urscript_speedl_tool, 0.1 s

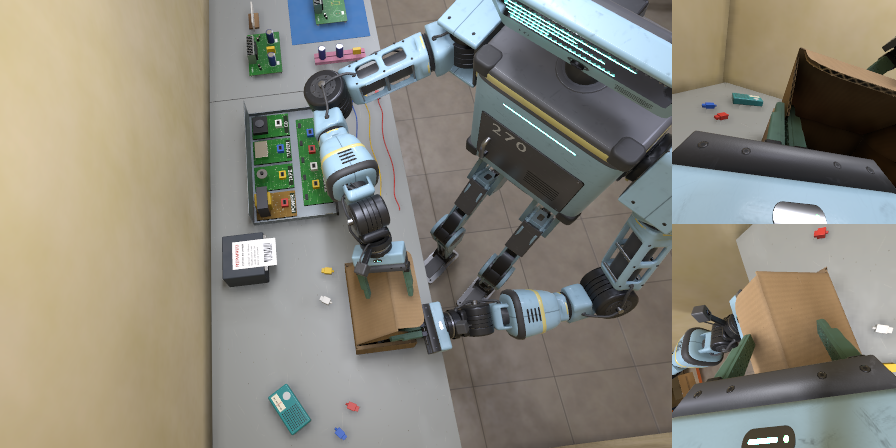R 78 1047 299, 22 81 -54, -96 28 3, 87. L 93 1115 212, -97 -14 -20, -19 -6 98, 2. Base. Camera 1222, -4 91 41, 100 4 0

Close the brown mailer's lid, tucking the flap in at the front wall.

speedl(in_tool([-0.026, 0.070, 0.052, 0.20, -0.06, 0.10]), a=5) # right
rq_move(53) # right
speedl(in_tool([0.000, 0.000, 0.000, 0.00, 0.00, 0.00]), a=5) # left
rq_move(255) # left
set_base([0.000, 0.000, 0.00])
